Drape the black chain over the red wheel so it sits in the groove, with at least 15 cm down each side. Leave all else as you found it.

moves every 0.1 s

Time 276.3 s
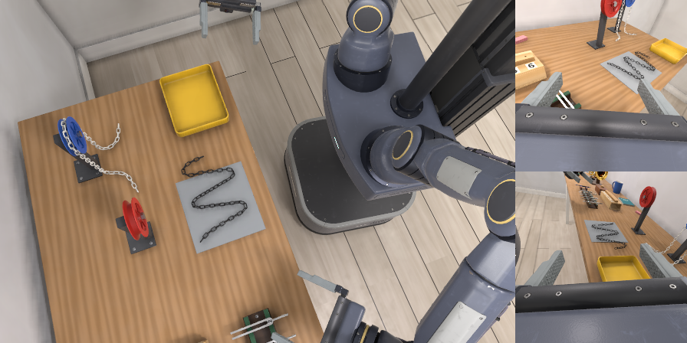C572 R486675388502522402405470491110e544612455 L515681246414530542541491591110e590612276

R501499501 L501499501500500500487
L500499503500499500500
L498499508500498500475
L493498517500496500500
L488496526500493500478
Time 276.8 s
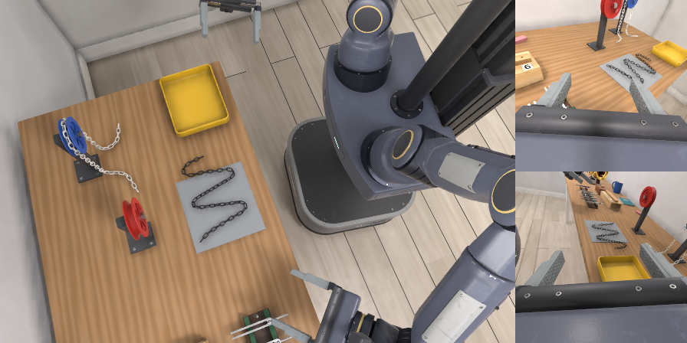C572 R486674388502522402405470491110e544612455 L512680251413530538537491592078e591611278

L484496536499489499500
L481498542499486498487
L478500545499484496500
R501500500 L477502545499484494488
L478505544498485490500
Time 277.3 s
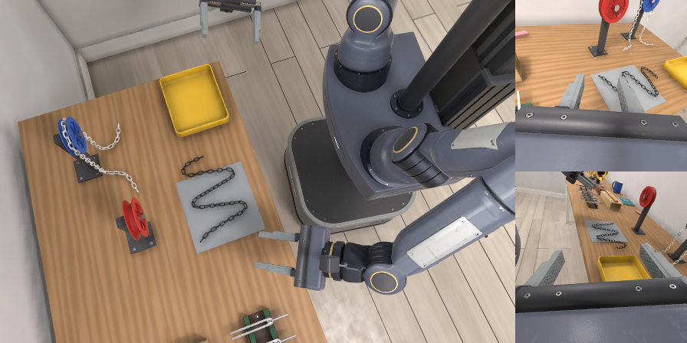C572 R486675388502522402405470491110e544612455 L502680271408535516514491599047e599604294

L479509541498487487487
L481511536498490486500
L482512530498492486500
L485513527498495486494
L490512519499497488500
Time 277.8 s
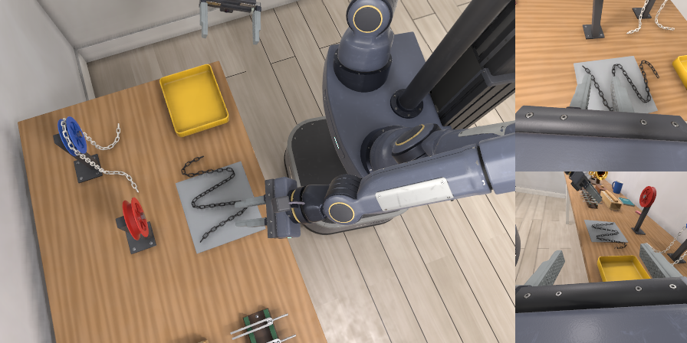C572 R486675388502522402405470491110e544612455 L490687290419559499494494600028e600604294

L492508511499497492500
R501499500 L493506507499498495500
L493507508499498495500
L493507509499498494500e485505487
L489513511499498491500e476508481
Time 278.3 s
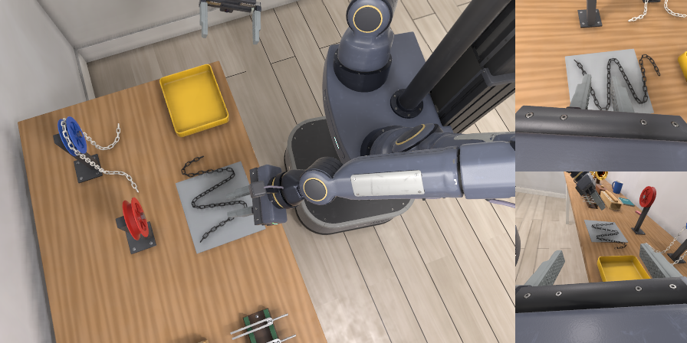C572 R486675388502522402405470491110e544612455 L486691295427569495490496599028e593605289

L484523513499497487500
L480529515499498485500
L480531510499498486500
L486525504500499491500
L491517501
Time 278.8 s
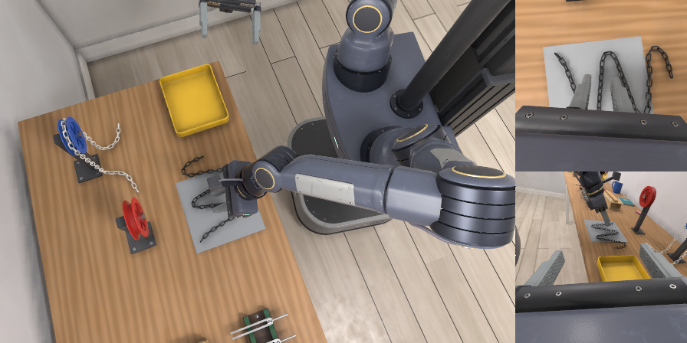C572 R486675388502522402405470491110e544612455 L477705300444583492486500599028e571614278

L496508500
L499503501
hold
hold
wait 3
L501498499
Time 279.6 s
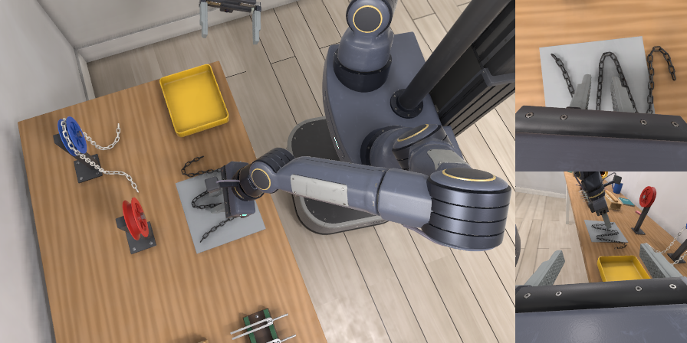C572 R486675388502522402405470491110e544612455 L476707300444582492486500599028e568615278

hold
hold
L501500500
L501504500500499500500
L501509501
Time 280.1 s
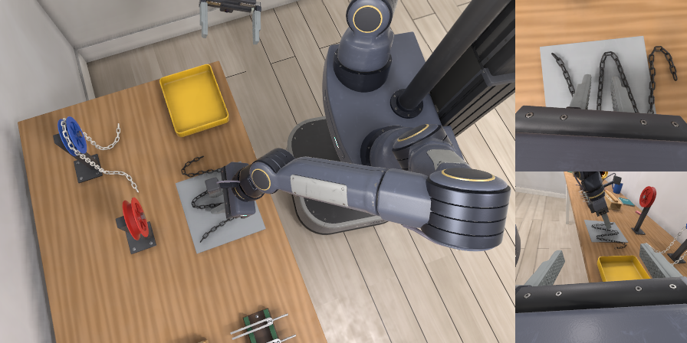C572 R486675388502522402405470491110e544612455 L476708300444583492485500599028e568615277

L501509501
L501507501
L501504500
L501503499
hold
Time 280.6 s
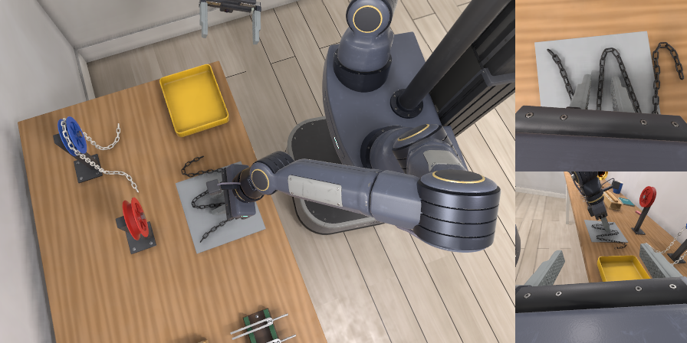C572 R486675388502522402405470491110e544612455 L476711300444583492485500599028e566616277

L501501500
L501500500500500500472
hold
hold
hold
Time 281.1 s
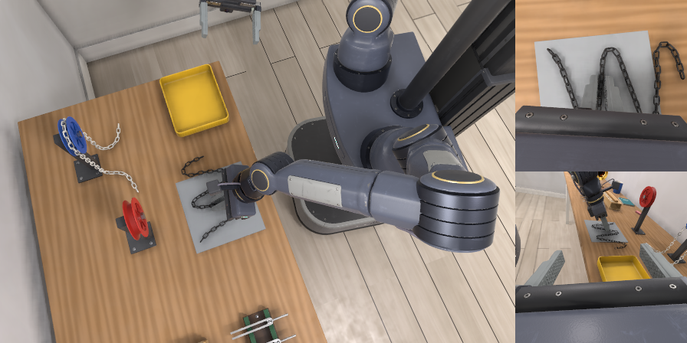C572 R486675388502522402405470491110e544612455 L476711300444583492485500599010e566616277

hold
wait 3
L501495500
L500488501
L499477501500499500500
L496468501500498500500
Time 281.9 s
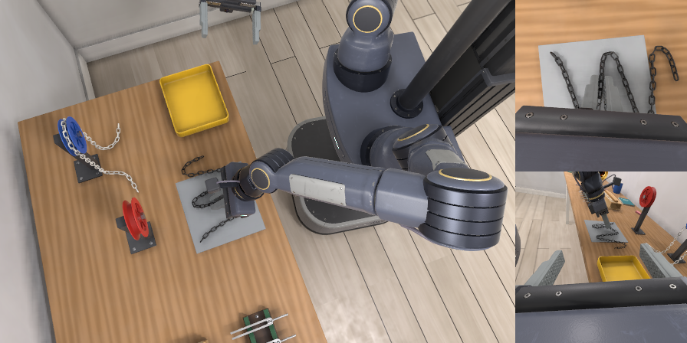C572 R486675388502522402405470491110e544612455 L475707300444583492485500599008e568615278

L493459502499497501500
L488453504499496501500
L484451505500495501500
L481453505500494501500
L479454506500494501500
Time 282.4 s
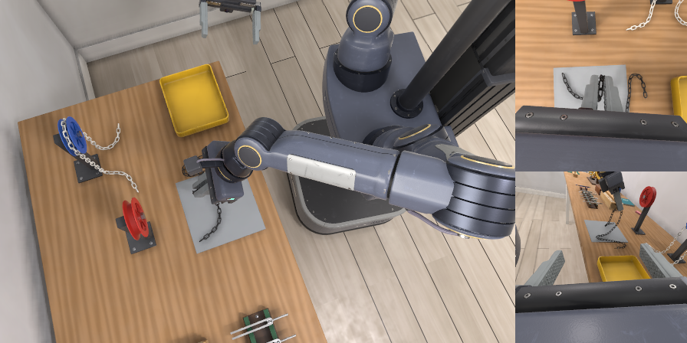C572 R486675388502522402405470491110e544612455 L469686301444582488478500598008e571612281

L476454506500494501500
L473456506500494501500
L470459505499494501500
L468461504499495501500
L468466504500497501500
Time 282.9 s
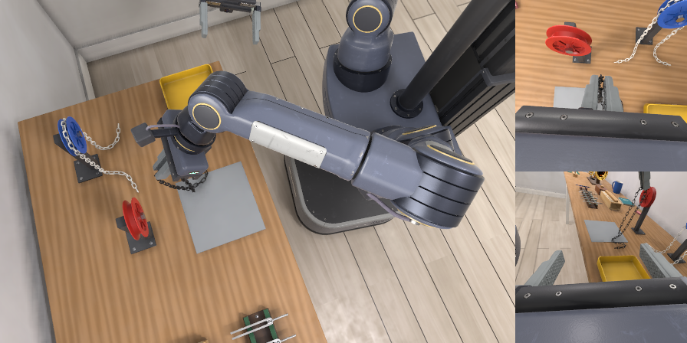C572 R486675388502522402405470491110e544612455 L453661304445581481467500594008e558615285

L468473501500498501500
L471482497
L476494493
L483505491
L492513490
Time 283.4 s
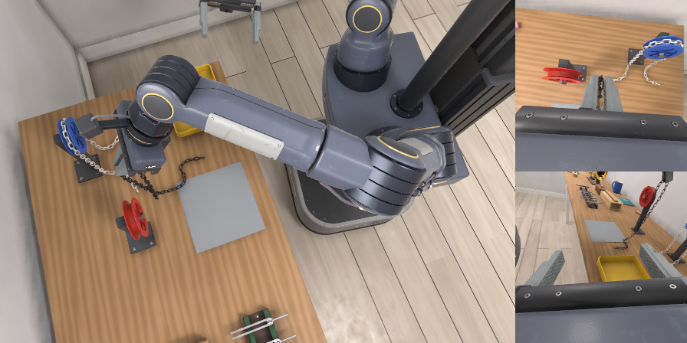C572 R486675388502522402405470491110e544612455 L439654303445581480465500594008e544621290

L499515490
L502513492
L503509495
L502505498
hold
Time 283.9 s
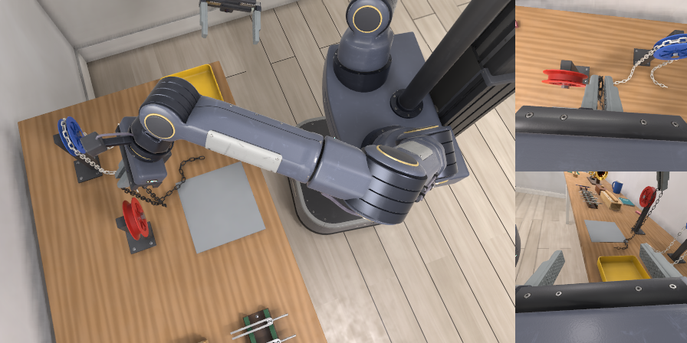C572 R486675388502522402405470491110e544612455 L439660299445581480465500594008e545622287

L501499499
hold
hold
hold
hold
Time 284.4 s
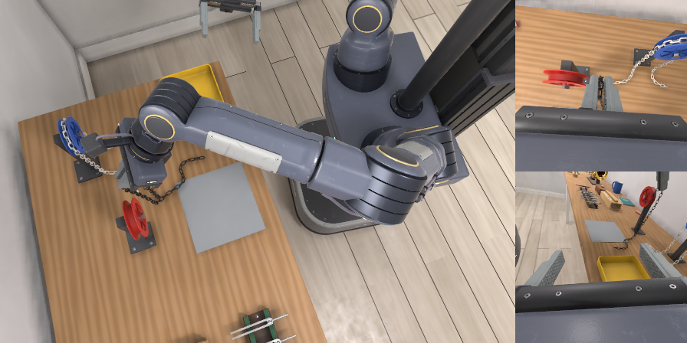C572 R486675388502522402405470491110e544612455 L439660299445581480465500594008e545622287

hold
hold
hold
hold
hold
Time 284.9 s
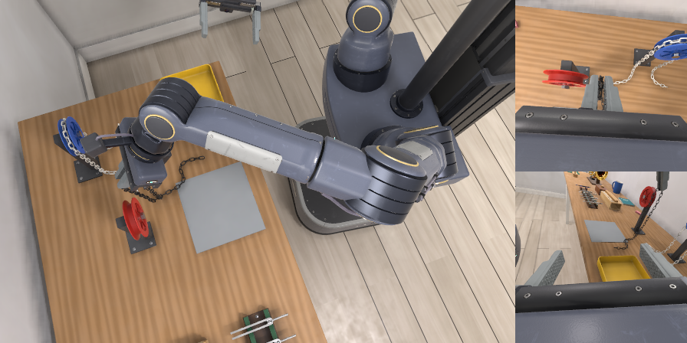C572 R486675388502522402405470491110e544612455 L439660299445581480465500594008e545622287

hold
hold
hold
hold
hold
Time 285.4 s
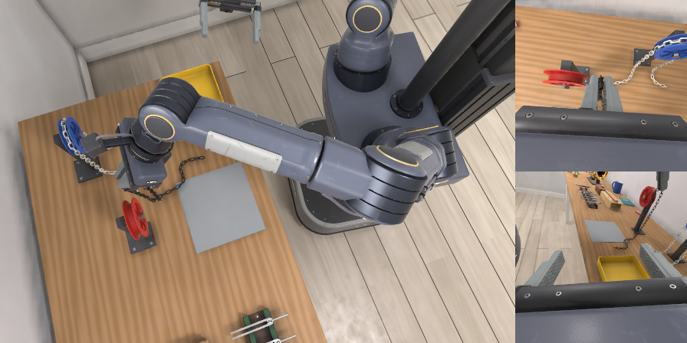C572 R486675388502522402405470491110e544612455 L439660299445581480465500594008e545622287

hold
hold
hold
hold
hold
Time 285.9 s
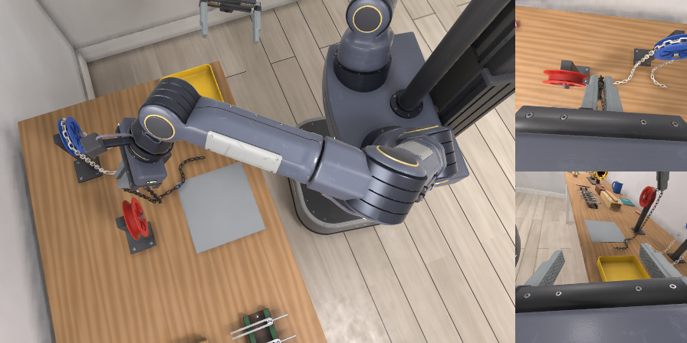C572 R486675388502522402405470491110e544612455 L439660299445581480465500594008e545622287

hold
hold
hold
hold
hold
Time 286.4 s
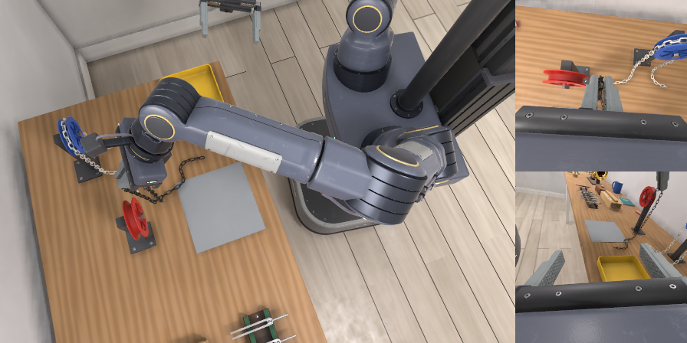C572 R486675388502522402405470491110e544612455 L439660299445581480465500594008e545622287

hold
hold
hold
hold
hold
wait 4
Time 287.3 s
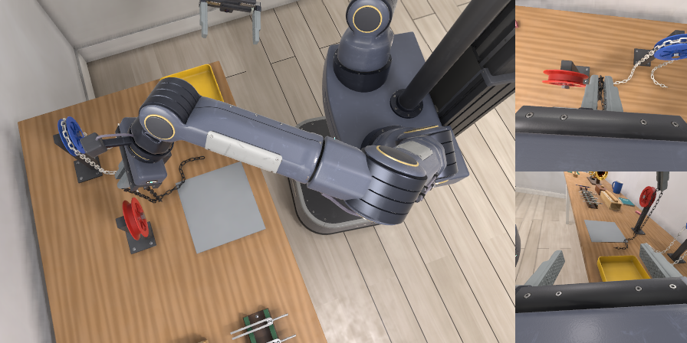C572 R486675388502522402405470491110e544612455 L439660299445581480465500594008e545622287

L503498496
L506497492
L509496487
L511494485
L513493481
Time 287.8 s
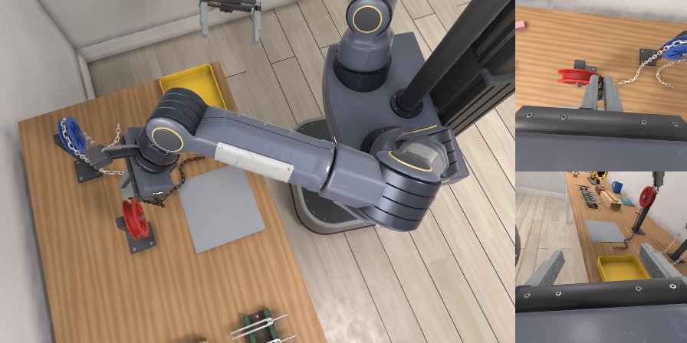C572 R486675388502522402405470491110e544612455 L442659294445581480465500594008e549621285

L514492478
L515494472
L514498469
L513504467
L512511468
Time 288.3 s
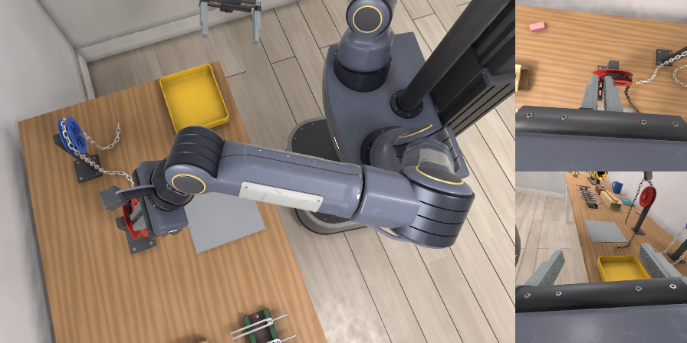C572 R486675388502522402405470491110e544612455 L449658278445581480465500594008e558619279

L511518471
L510524476
L507529483
L505530491
L502527499e499506493
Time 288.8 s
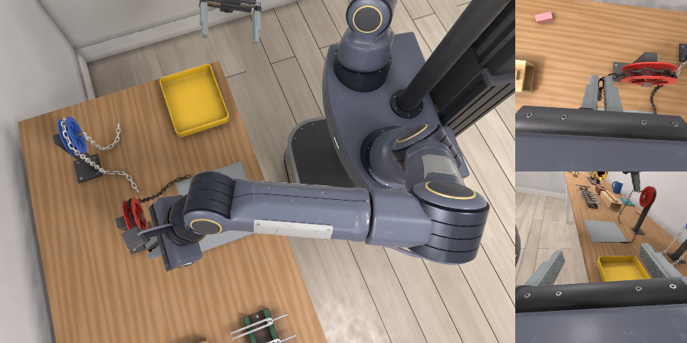C572 R486675388502522402405470491110e544612455 L453672269445581480465500594008e563620274

L501521504
L500515506
L500510505
L500505503
hold
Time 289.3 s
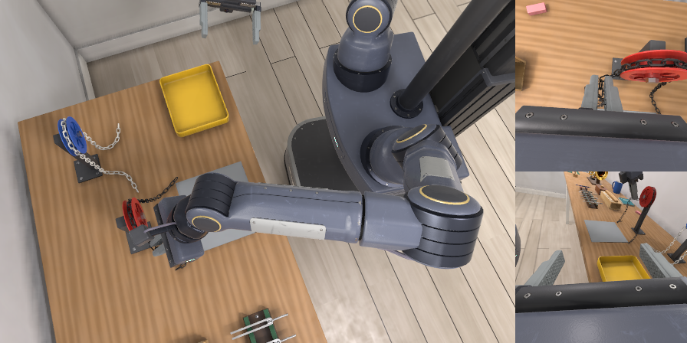C572 R486675388502522402405470491110e544612455 L452679271445581480465500594008e562621273

hold
hold
hold
hold
hold
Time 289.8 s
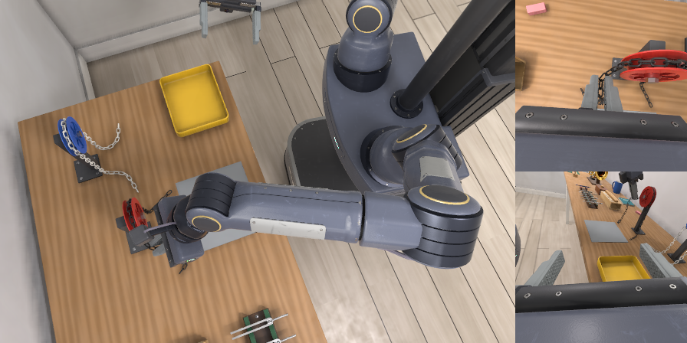C572 R486675388502522402405470491110e544612455 L452679271445581480465500594008e562621273

hold
hold
hold
hold
hold
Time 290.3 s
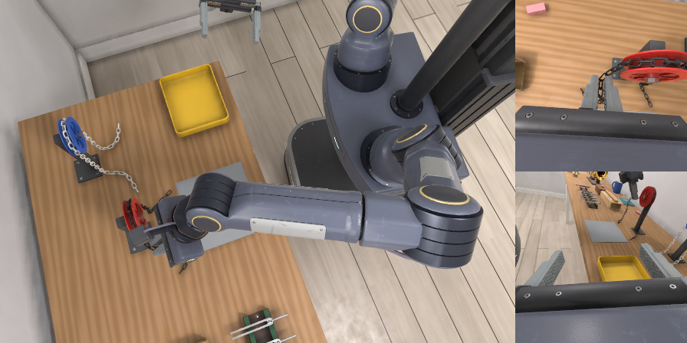C572 R486675388502522402405470491110e544612455 L452679271445581480465500594008e562621273

hold
hold
hold
hold
hold
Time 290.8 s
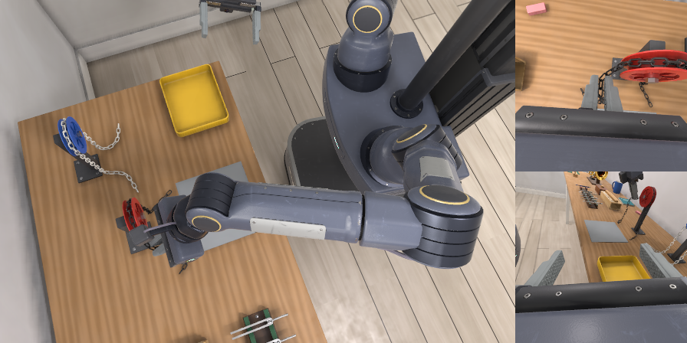C572 R486675388502522402405470491110e544612455 L452679271445581480465500594008e562621273

hold
hold
hold
hold
hold
L501500500500500500511
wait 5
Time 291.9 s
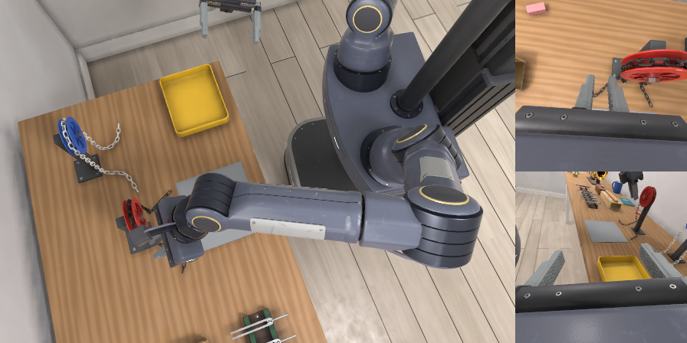C572 R486675388502522402405470491110e544612455 L452679271445581480465500594019e562621273

L502497501
L505493501
L510487501500500500531
L516479502
L522471503
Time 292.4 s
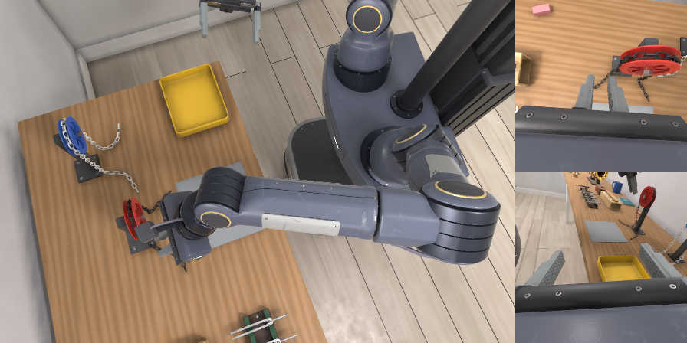C572 R486675388502522402405470491110e544612455 L457672272445581480465500594020e566619274

L527465504
L527463504
L526465504
L522472503
L515481502
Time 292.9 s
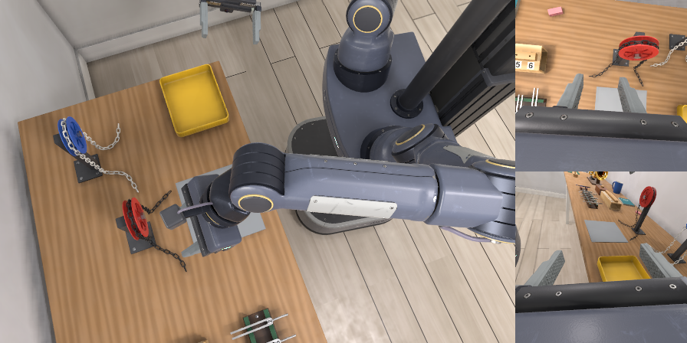C572 R486675388502522402405470491110e544612455 L470655274445581480465500594050e579611279

L509488501
L504495500500500500500
hold
hold
hold
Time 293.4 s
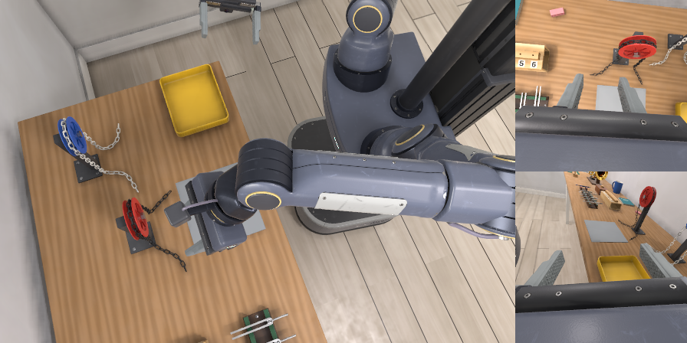C572 R486675388502522402405470491110e544612455 L471653274445581480465500594050e581610280

hold
hold
hold
hold
hold
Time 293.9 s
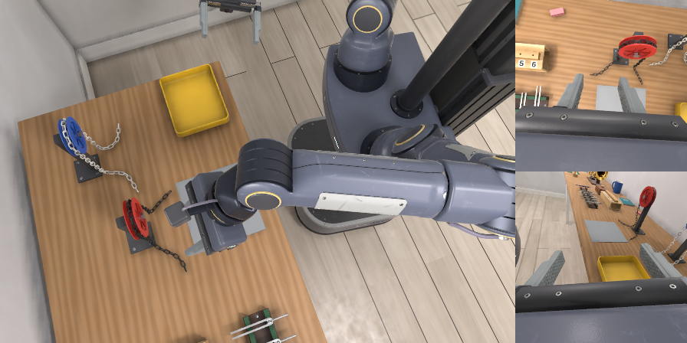C572 R486675388502522402405470491110e544612455 L471654274445581480465500594050e581610280

done
